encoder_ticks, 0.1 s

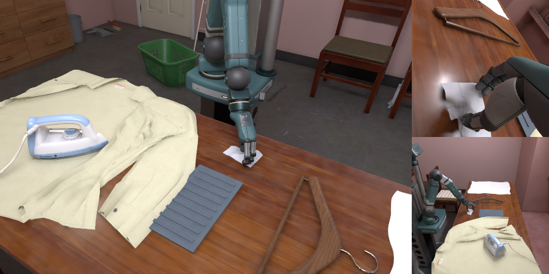R joints -40 15 136 -9 0, 388 298 16, 1 1 -100, 76 65 2, 46, tips 15 16 125, 21 78 125, 4 77 125. Torso joints 474. Camera 1136 580 662, -70 -40 -59, -51 86 3
1590,2217,3600,1944,2048,46,15,16,125,21,78,125,4,77,125,474

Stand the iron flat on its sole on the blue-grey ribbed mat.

1592,2195,3598,1968,2047,52,15,11,125,21,83,126,4,82,125,474
